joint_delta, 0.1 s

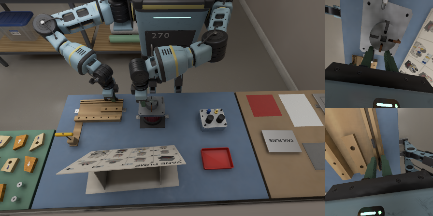R joints 101 73 -113 129 69 -69 -29, 325 -333 859, 0 0 -100, -100 2 0, 15. L joints 112 -14 -100 67 -82 82 -10, 436 -149 982, 0 1 -100, 100 -1 0, 30. Torso joints 473. Base. Camera 880 -94 1643, -52 5 -85, 6 100 2

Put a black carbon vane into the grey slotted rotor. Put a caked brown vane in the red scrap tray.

R497499499499496503502500 L498500499500499498499500 B500500500
